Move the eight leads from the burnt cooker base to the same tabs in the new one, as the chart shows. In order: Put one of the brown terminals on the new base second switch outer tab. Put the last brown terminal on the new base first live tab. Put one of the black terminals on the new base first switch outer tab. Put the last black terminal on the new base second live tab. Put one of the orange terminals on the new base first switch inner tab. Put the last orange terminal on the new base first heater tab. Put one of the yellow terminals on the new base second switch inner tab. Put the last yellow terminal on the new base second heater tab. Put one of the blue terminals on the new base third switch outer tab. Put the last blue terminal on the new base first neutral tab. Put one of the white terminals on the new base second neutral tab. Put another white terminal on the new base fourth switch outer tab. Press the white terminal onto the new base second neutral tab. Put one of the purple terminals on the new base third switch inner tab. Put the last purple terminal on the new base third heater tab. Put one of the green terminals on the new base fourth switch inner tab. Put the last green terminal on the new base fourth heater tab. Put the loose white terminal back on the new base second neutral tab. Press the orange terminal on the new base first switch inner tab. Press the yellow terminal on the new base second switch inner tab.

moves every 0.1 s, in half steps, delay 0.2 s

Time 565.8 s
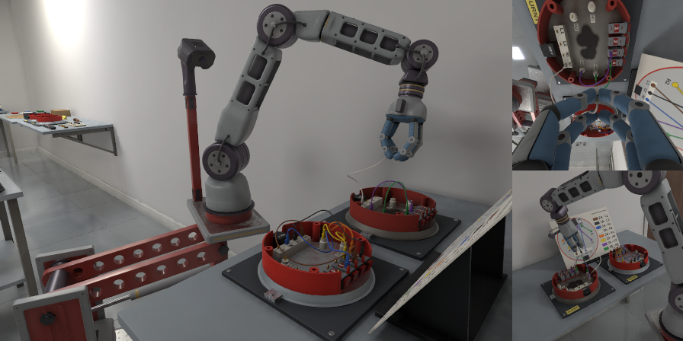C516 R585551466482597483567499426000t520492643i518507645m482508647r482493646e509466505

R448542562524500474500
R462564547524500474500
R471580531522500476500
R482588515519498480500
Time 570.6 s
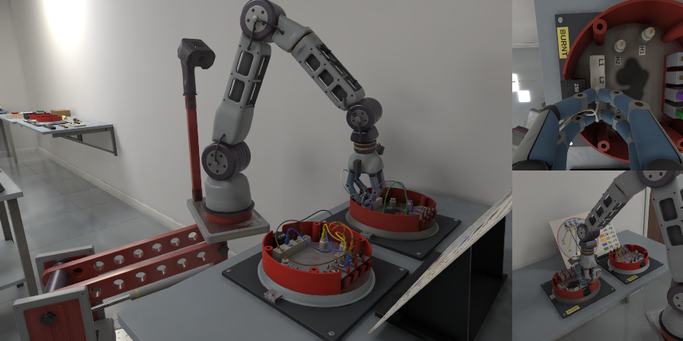C516 R577588481513598513568501427000t520493643i518507645m482509647r482490645e504464503

Rr500511500
Rm500490496r500514498
hold
R498512500502500500500m500500497r500501497
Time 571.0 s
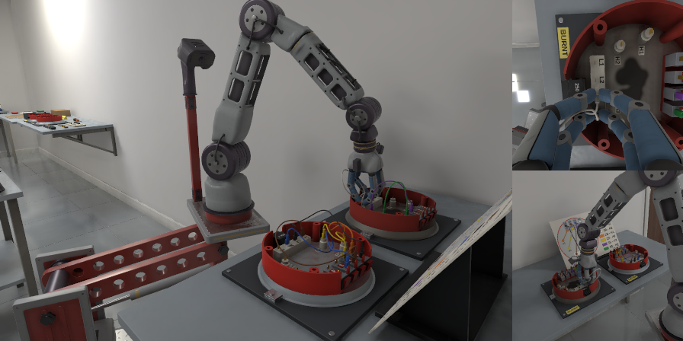C516 R577588481513598512568500426000t520493643i518507645m482508649r482491649e503464503

Rm500504498r500496498
Rm500505498r500491499
Rm500503497r500493498
Rm500500497r500496497
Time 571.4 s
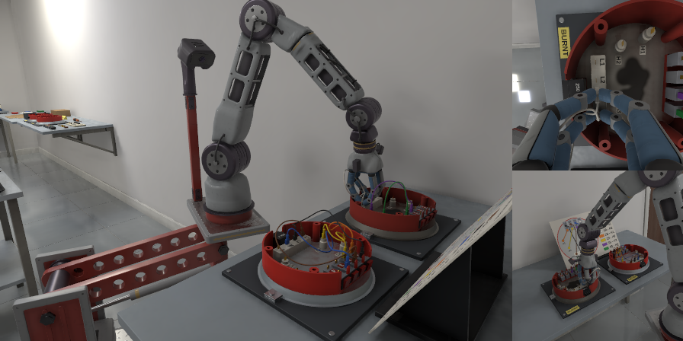C516 R577588481513598513568501426000t520493643i518507645m482511647r482491647e504464503

Rm500497499r500498498
Rt499520489i500460470m500502502r500496502
Rt499492503i500502501m500500502r500495502
Rm500498502
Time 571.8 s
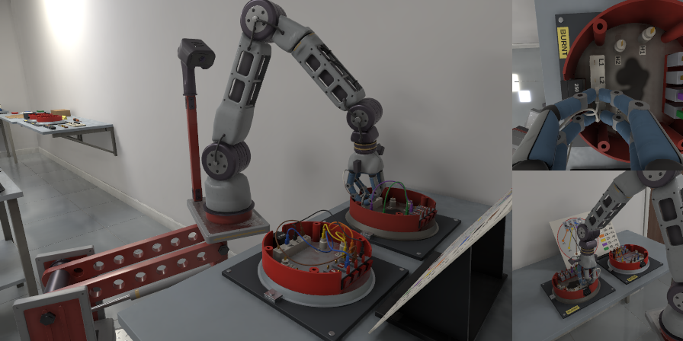C516 R577588481513598514568501427000t519492643i518507645m482511645r482490645e504465503

Rm500496500
Ri500502501m500496500
Rt500499501m500495500
Ri500501501
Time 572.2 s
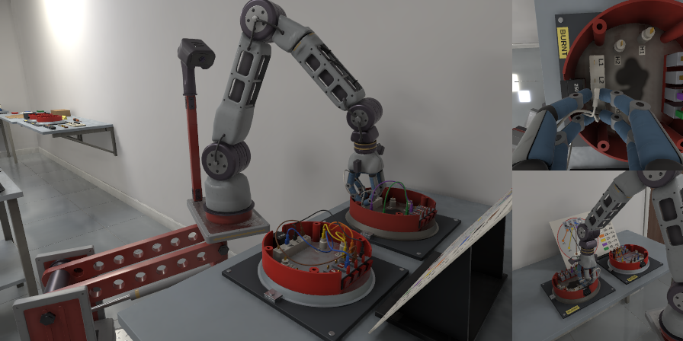C516 R577588481513598513568501427008t519485646i518508646m482509646r482490646e504464503

Rt500512495i500483491m500483491r500515493
Rt500527486i500464476m500465476r500535478
Rt500536475i500454458m500453456r500548459
Rt500532478i500460463m500453457r500547460
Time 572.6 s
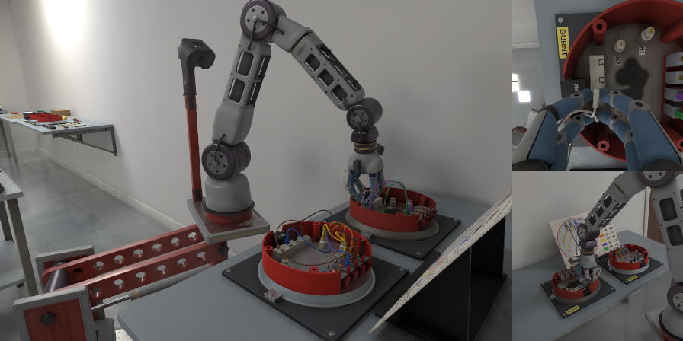C516 R577588481513598513568501427000t519491644i518501643m482507646r482491645e504464503

Ri500461464
Ri500461465r500545461
hold
Rt500533476i500459461m500451453r500547457
R498502500t500534474i500458458m500450450r500548454
R500498500t500535474
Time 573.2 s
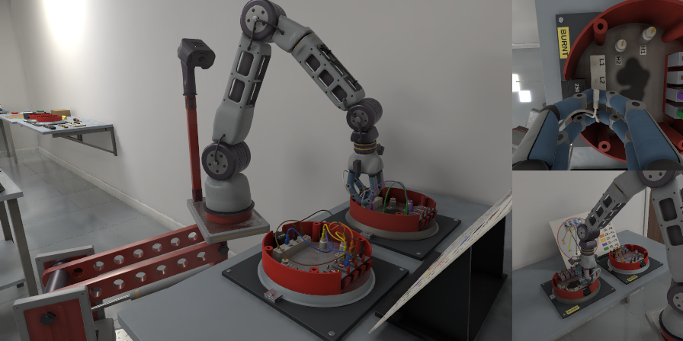C516 R577588481513598514568501426000t519491644i518500642m482507646r482492645e504464503

R500494500
R498490498t499534475i500458460m500450451r500548456
R498488498t499533476i500459461m500451453r500547457
R500486498t500535474i500458458m500449449r500549454
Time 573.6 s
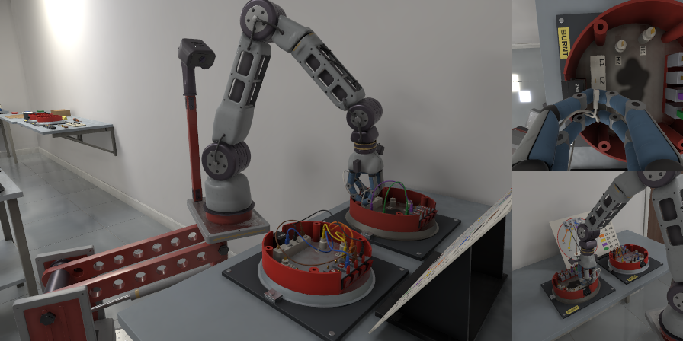C516 R577588481513598514568501427000t519491644i518500642m482507646r482492645e504464503

R500484498
R500482500
R500484500r500549454
R500488500
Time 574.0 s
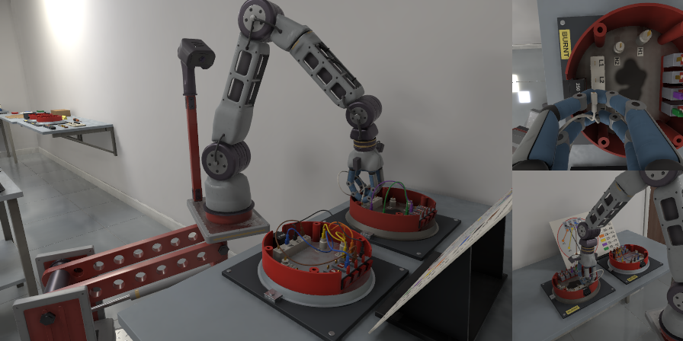C516 R577585481514598513568501426000t519491644i518500642m482506646r482492644e502464504

R500492500
hold
hold
R500500500
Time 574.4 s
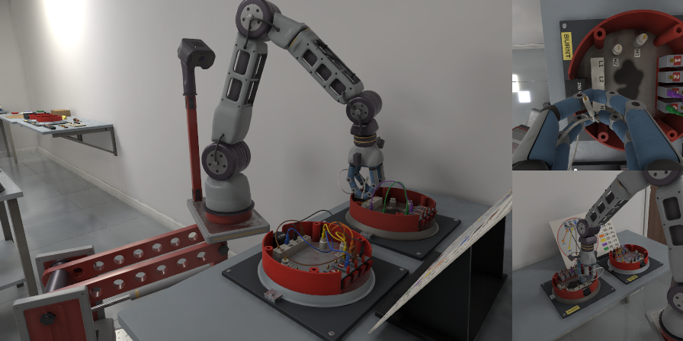C516 R577583481514598513568501426000t519491644i518500642m482506646r482492644e501463504

hold
hold
hold
hold
hold
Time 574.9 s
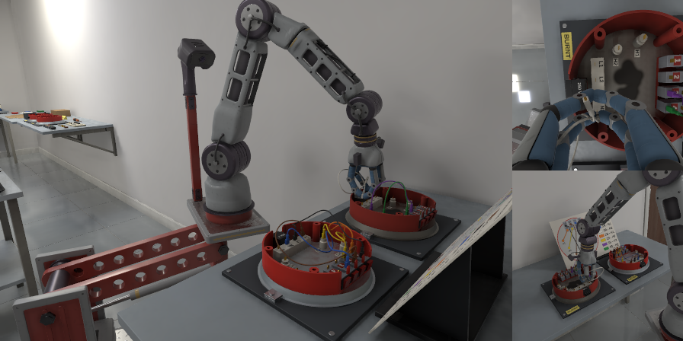C516 R577583481513598513568501426000t519491644i518500642m482506646r482492644e501463504

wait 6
Rt499532477i500460462
Rt499493503i500493496
Ri500517505
hold
hold
hold
hold
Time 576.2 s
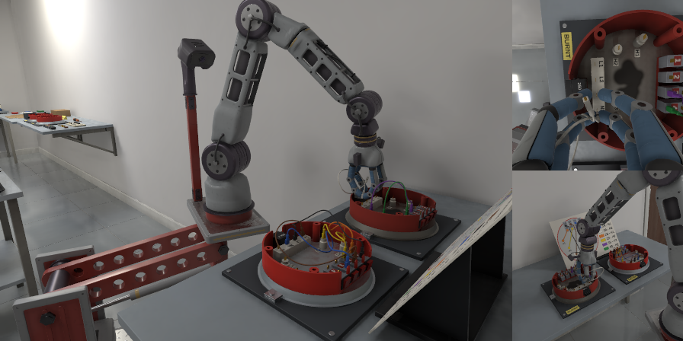C516 R577583481513598513568501426013t518485647i518514646m482506646r482492644e501463504

hold
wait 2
R500474500
R500444500
R498418498
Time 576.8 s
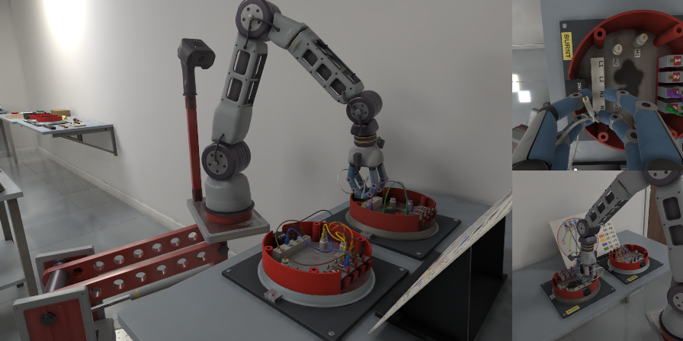C516 R577583481513598513568501426016t518484647i518516647m482506646r482492644e500463505

R495404493502500500500
R483402483
R469414471502500500500
R450434458
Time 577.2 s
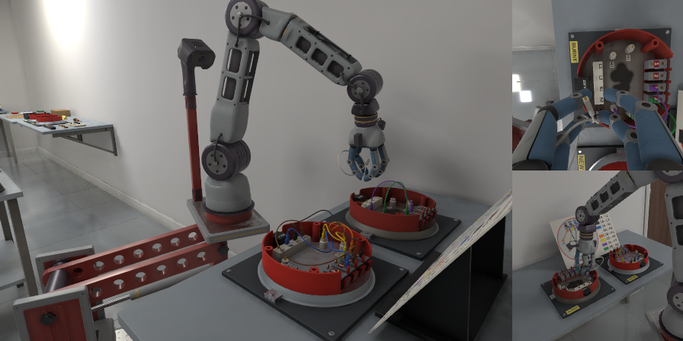C516 R576564480514598514568501426016t518484647i518516647m482506646r482492644e490460509

R435454444
R426474436500498500500
R421490431
R421498429500500500500
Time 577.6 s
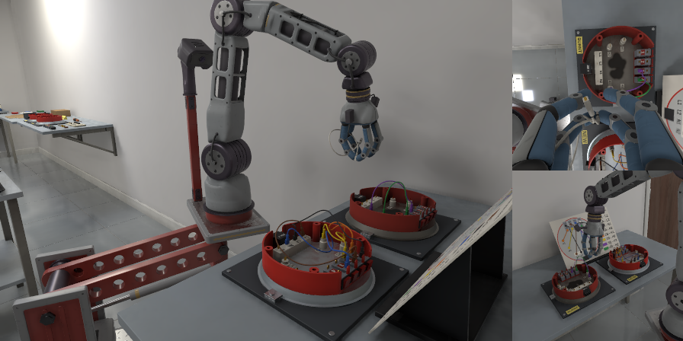C516 R564551470514598515568501427016t518484647i518516647m482506646r482492644e480459512

R419502429
R419502429
R419502429500500502500
R421502429
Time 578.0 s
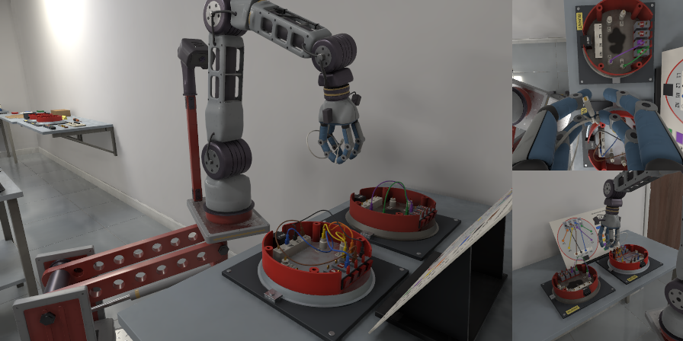C516 R547551454515598515568501427016t518484647i518516647m482506646r482492644e477459512

R421502429
R421506429
R423512430
R428530437
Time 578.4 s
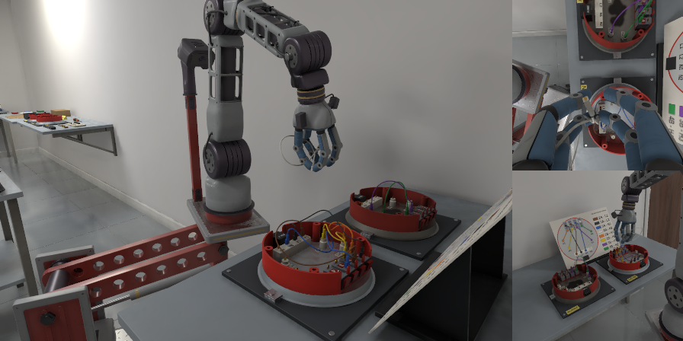C516 R529551438515598516568501427016t518484647i518516647m482506646r482492644e478459507

R438550446
R454572459
R471586475
R486582488
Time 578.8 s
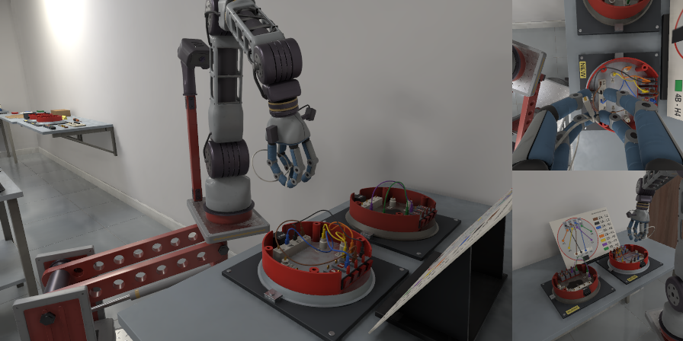C516 R514559425515598516568501427016t518484647i518516647m482506646r482492644e479461497

R495564495
R498534498
R500512500
hold
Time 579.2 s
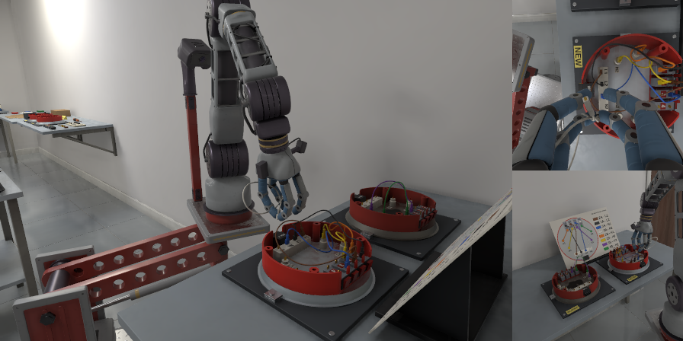C516 R511575423514598516568502427016t518484647i518516647m482506646r482492644e480463489

hold
R500498500
hold
R500498500
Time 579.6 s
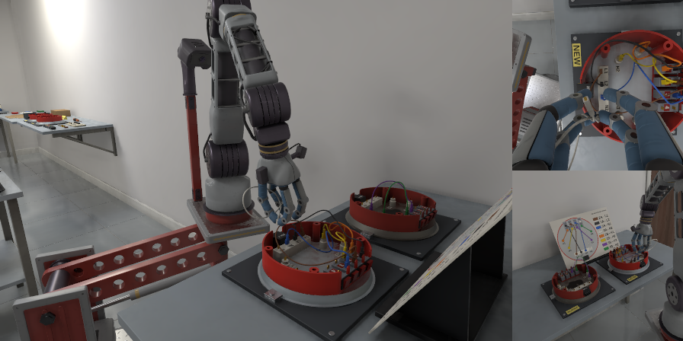C516 R511575423514598515568502427016t518484647i518516647m482506646r482492644e480463489

R500498500
hold
hold
R504508497
R509518492
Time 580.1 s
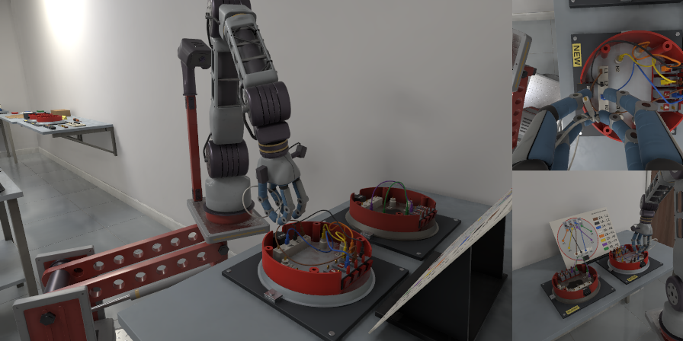C516 R511575423514598515568502427016t518484647i518516647m482506646r482492644e480463490

R512524490500500498500
R511526492
R507528495
R504528497
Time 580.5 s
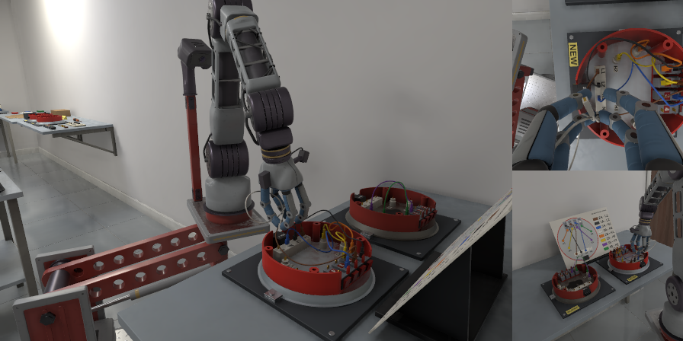C516 R513579421515598515568501427016t518484647i518516647m482506646r482492644e482464486

R495526495498500500500
R487520494
R480510491
R480504489
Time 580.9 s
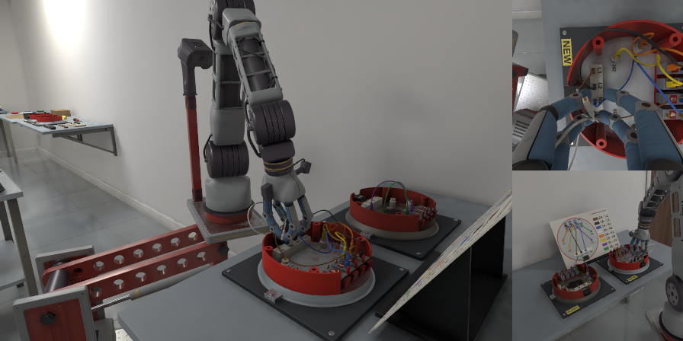C516 R513585420515598515568500427016t518484647i518516647m482506646r482492644e483465482

R488502492
hold
hold
hold
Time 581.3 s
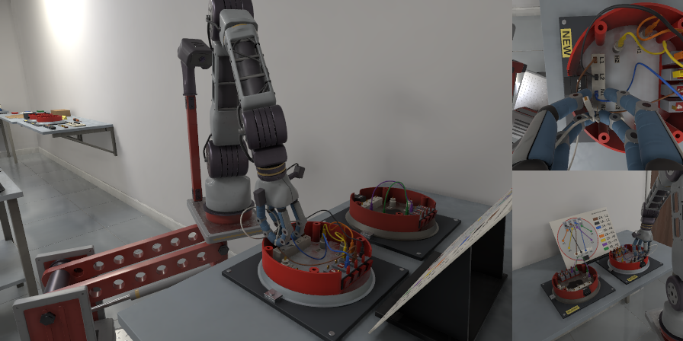C516 R510586418515598515568500427016t518484647i518517647m482506646r482492644e482466481

R495490497
R489480496
R484478493
R484484493
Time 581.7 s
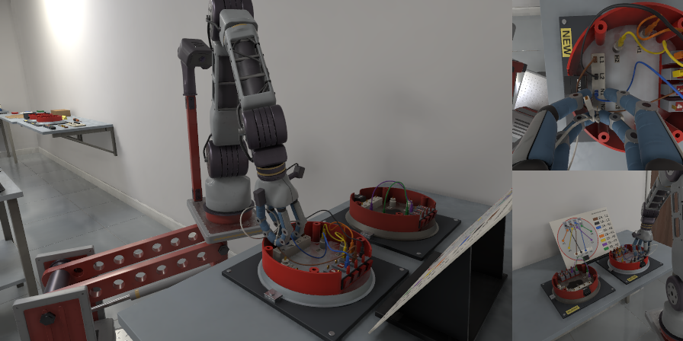C516 R510584418515598514568500427016t518484647i518517647m482506646r482492644e481465482

R491490495
hold
hold
hold
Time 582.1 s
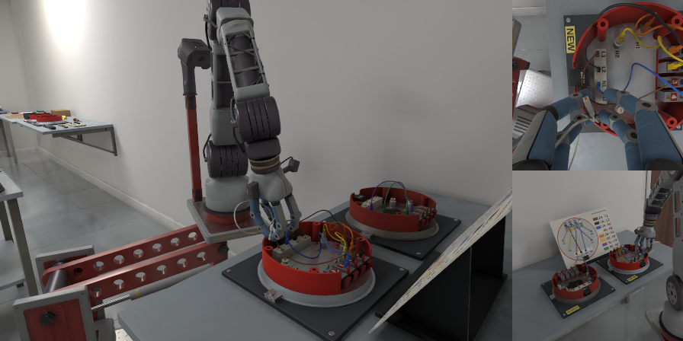C516 R507581416515598514568500427016t518484647i518517647m482506646r482492644e480465483

hold
hold
R500502500
hold
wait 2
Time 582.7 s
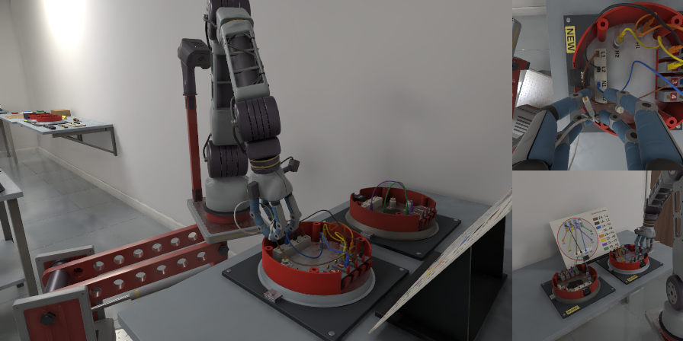C516 R507582417515598514568500427016t518484647i518517647m482506646r482492644e480465482

Rt500485500
Rt500467500
Rt500461501
Rt500476501
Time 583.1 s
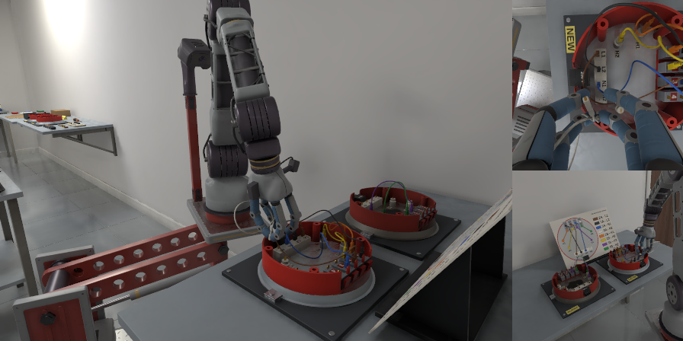C516 R507582417515598514568500427030t518470647i518517647m482506646r482492644e480465482

Rt500487501
Rt500490501
Rt500490500
Rt500489499
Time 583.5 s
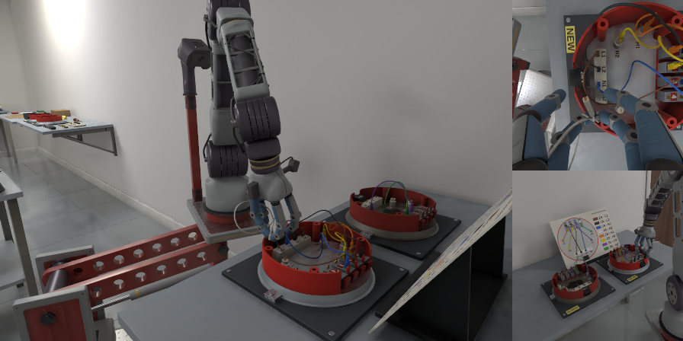C516 R507582417515598514568500427058t518442649i518517647m482506646r482492644e480465482

Rt500489498
hold
hold
hold
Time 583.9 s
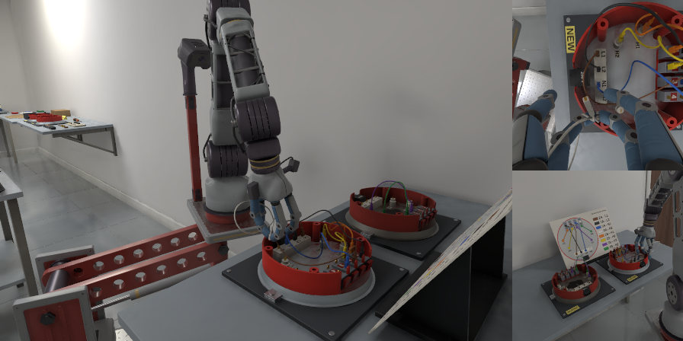C516 R507582417515598514568500427072t518429647i518517647m482506646r482492644e480465482

R502510500
R504520497
R506524497
R506522501
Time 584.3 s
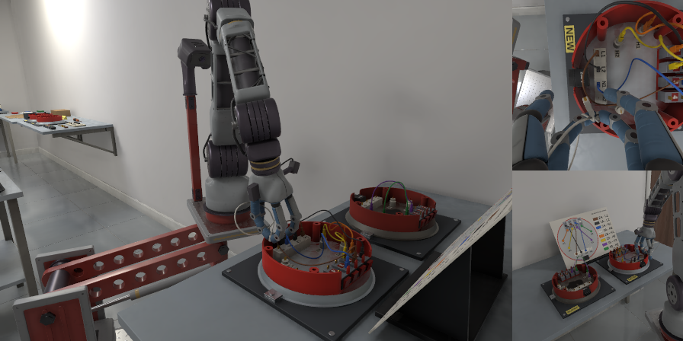C516 R507584416515598514568500427073t518428647i518517647m482506646r482492644e481465481

R511512506
R514500512
R517498517
R515500516
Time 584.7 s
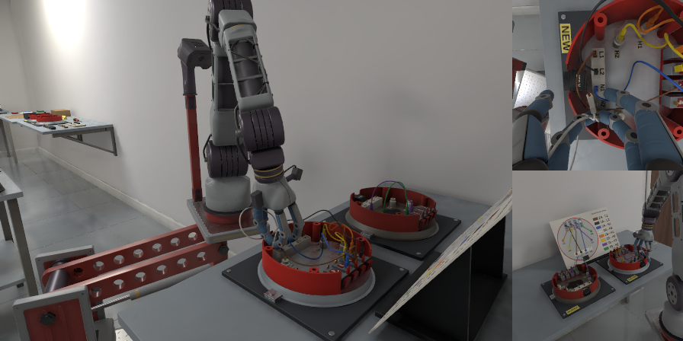C516 R510586417515598514568500427073t518428647i518517647m482507646r482492644e482466480

R510500508
R503500504
hold
R500500500
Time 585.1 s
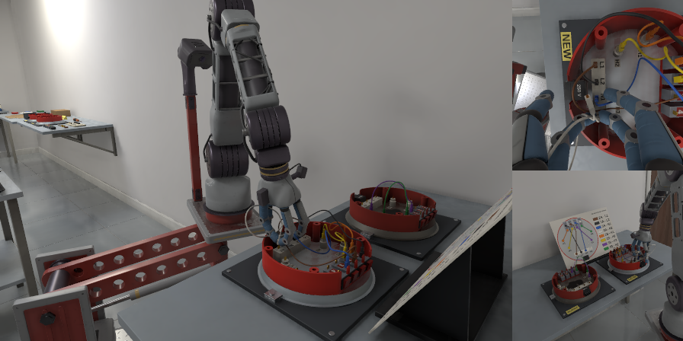C516 R512586420515598514568500427073t518428647i518517647m482507646r482492644e482465482

hold
R500500500495504495500
R498500500488508490500
R498498498488508490500
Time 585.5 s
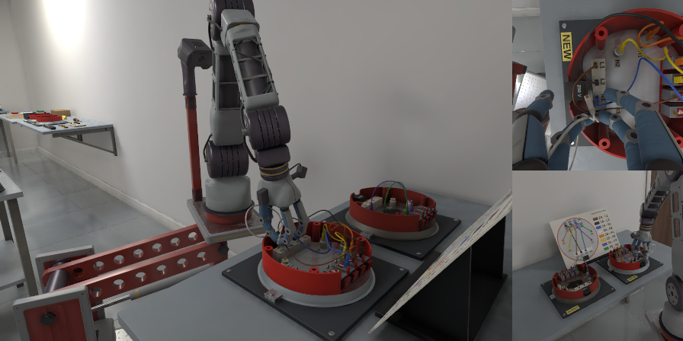C516 R512586420517598513567498426073t518428647i518517647m482507646r482492644e482465482

R497500496493506493500
R497504496495502497500
R500506498498500498500
hold
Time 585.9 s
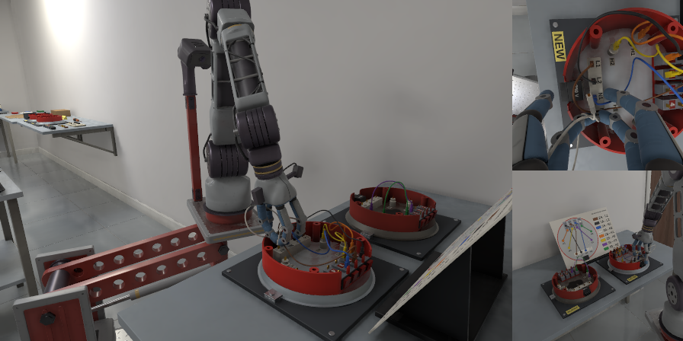C516 R511586419522597506564490424073t518428647i518517647m482507646r482492644e480464485

R502504500
hold
R498504498
R496504501
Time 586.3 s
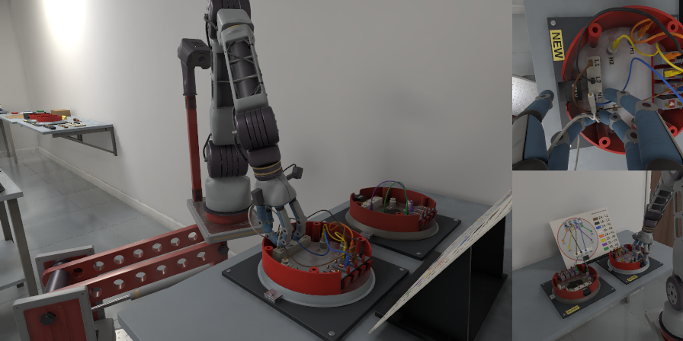C516 R512587419523597505564490424073t518428647i518517647m482507646r482492644e480464485

R497504505
hold
hold
hold
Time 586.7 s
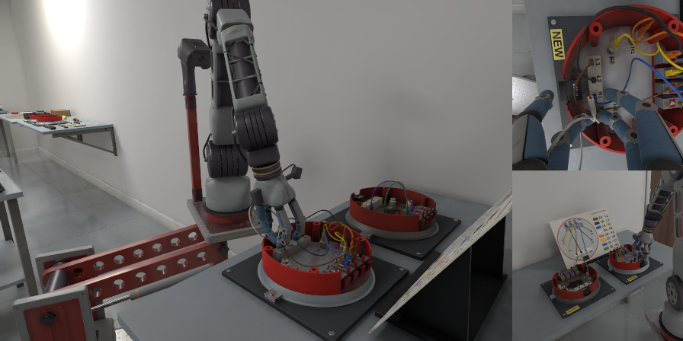C516 R511587419523597505564489424073t518428647i518517647m482507646r482493644e480464485

R500502502505498503500
R500504502509498507500
R500512502
R500520502
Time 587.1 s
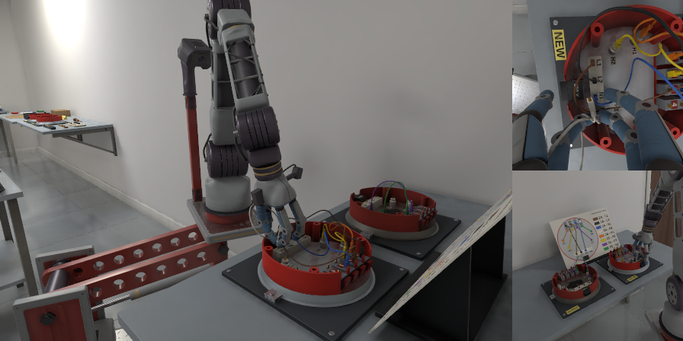C516 R511587419520598509565493424073t518428647i518517647m482507646r482493644e481464484

R500524502
R498528502t501497499
R498528502
hold
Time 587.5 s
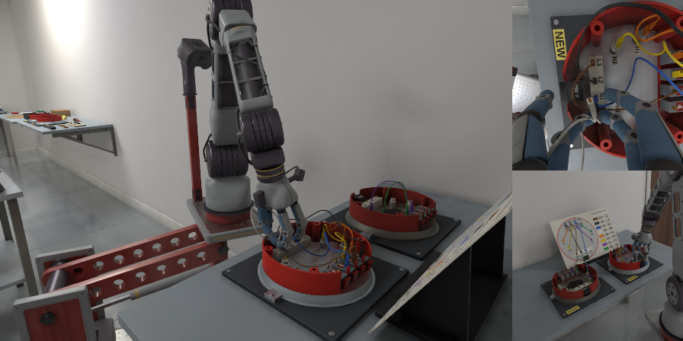C516 R511588419518598509565495424074t518427647i518517647m482508646r482494644e481465483

Rt500499500
R498524502
R498516502
R498508502
R498508500
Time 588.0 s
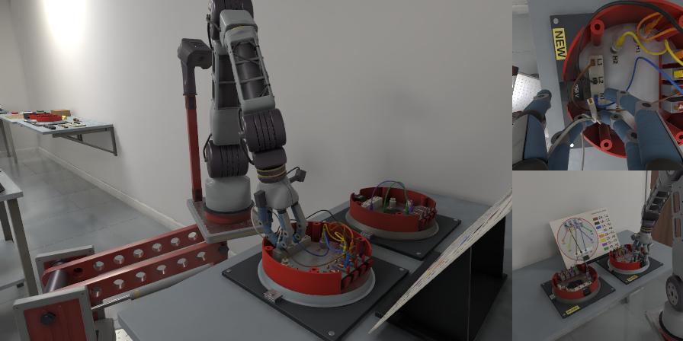C516 R511588419517598509565496424076t519424646i518517647m482508646r482494644e482465483

R498508500
hold
hold
R498506500506496501500
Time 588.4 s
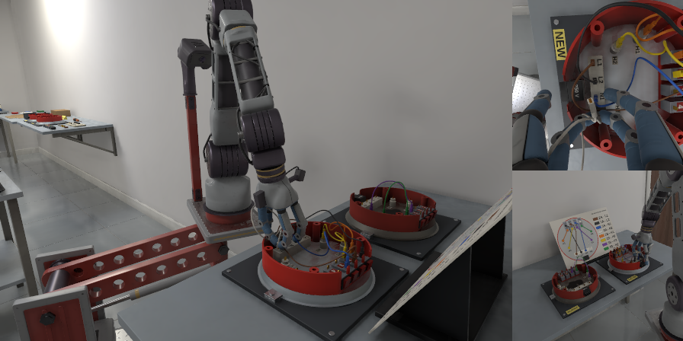C516 R511588419518598509565495424076t519424646i518517647m482507646r482493644e481465483

R500506498511492506500
R500506498512492510500
R500504498512492510500
hold
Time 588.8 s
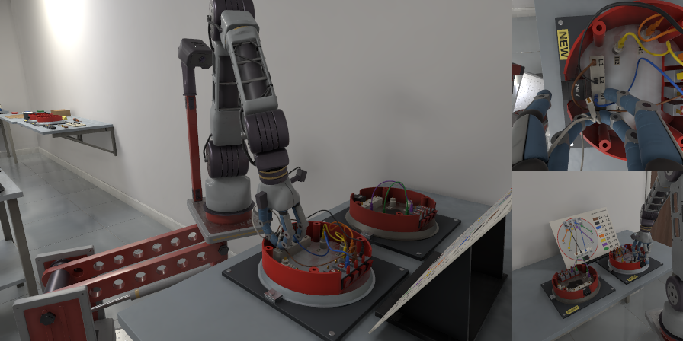C516 R511588419513598516567503426076t519424646i518517647m482507646r482493643e483466479

hold
R498504500502500500500
hold
hold
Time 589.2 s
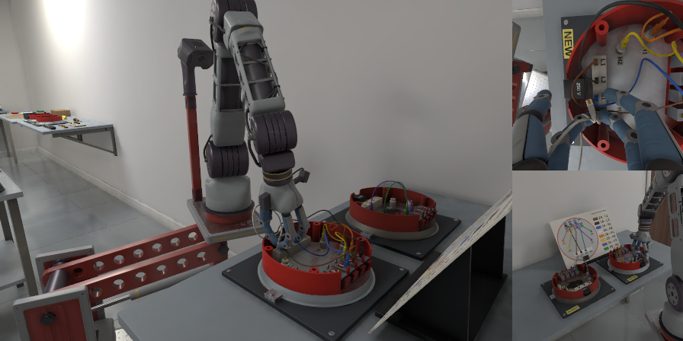C516 R511588419510598519569507428076t519425646i518517647m482507646r482493643e484467478

R500512500
R500518500
R500524500
R500528500
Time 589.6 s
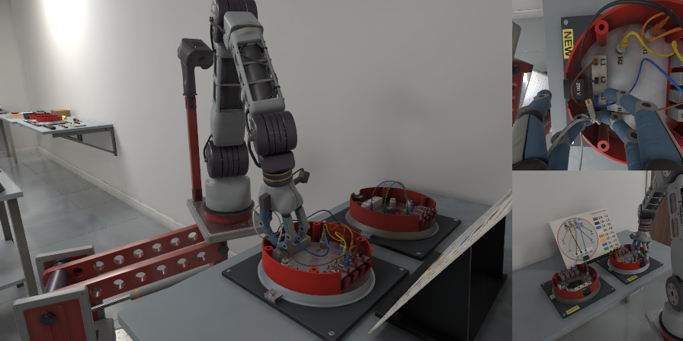C516 R511588419510598519569507428076t519425646i518517647m482507645r482493643e484467477

hold
hold
R498524502
R498514500
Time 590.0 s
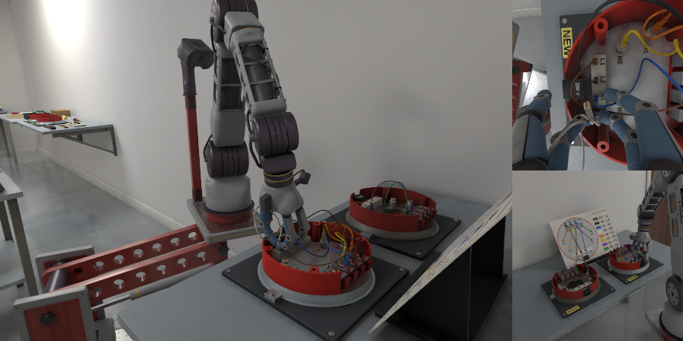C516 R511589419509598519569507428076t519425646i518517647m482506645r482492643e484467477

R498504500
R498502500
hold
hold
